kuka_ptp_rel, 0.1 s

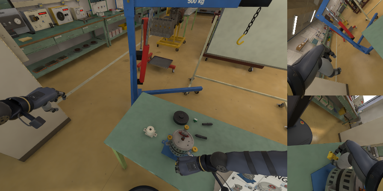R joints 54 69 -118 119 64 -9 -61, 272 -203 900, 32 8 -94, -23 97 0, 5, tips 15 34 124, 16 63 125, 6 45 63, -10 42 56, -22 42 51. L joints -18 68 23 131 51 -53 11, 479 369 1202, 38 13 -92, -88 36 -31, 26, tips 15 -18 124, 15 -75 125, 6 -44 74, -10 -40 66, -21 -39 60. Torso joints 889. Base. Camera 131 -3 1602, 69 -2 -72, -3 -100 0

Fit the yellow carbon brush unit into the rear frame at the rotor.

R: PTP_REL {A1 0.44, A2 2.70, A3 2.41, A4 3.36, A5 -1.41, A6 -2.40, A7 3.26}
R: GRIP(0.0)
L: GRIP(26.0)
